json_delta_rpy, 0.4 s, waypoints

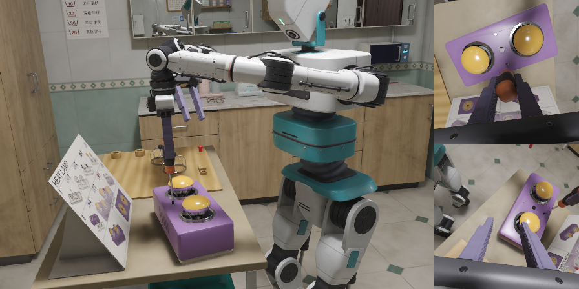R 408 -158 307, -1 57 -82, 97 21 14, 50. L 567 11 262, -1 0 -100, 34 94 0, 31. Base. Camera 955 1045 625, -44 -85 -30, -88 47 -4

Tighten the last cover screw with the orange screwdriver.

{"right": {"position": {"x": 0.6, "y": -0.1, "z": -0.2}}, "left": {"position": {"x": 0.0, "y": 0.0, "z": 2.0}, "rotation": {"roll": 0.1, "pitch": 0.0, "yaw": 23.0}, "grip": 0.00}}
